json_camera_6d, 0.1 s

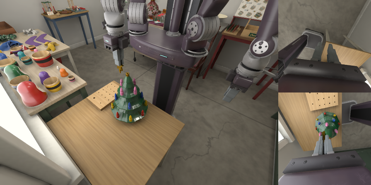R -89 -138 560, -2 72 70, 64 -52 56, 7. L 377 17 528, -2 70 71, -57 58 -59, 22. Base. Camera 1429, 1 -71 -70
{"right": {"position": [-0.089, -0.138, 0.560], "rotation": [-0.768, -0.458, 0.448, 0.640, -0.524, 0.561], "gripper": 0.007}, "left": {"position": [0.377, 0.017, 0.528], "rotation": [0.825, 0.412, -0.388, -0.565, 0.578, -0.588], "gripper": 0.022}, "base": [0.000, 0.000, 0.000]}

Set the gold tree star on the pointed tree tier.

{"right": {"position": [-0.063, -0.154, 0.534], "rotation": [-0.773, -0.451, 0.446, 0.634, -0.534, 0.560], "gripper": 0.006}, "left": {"position": [0.377, 0.017, 0.528], "rotation": [0.825, 0.412, -0.388, -0.565, 0.578, -0.589], "gripper": 0.022}, "base": [0.000, 0.000, 0.000]}
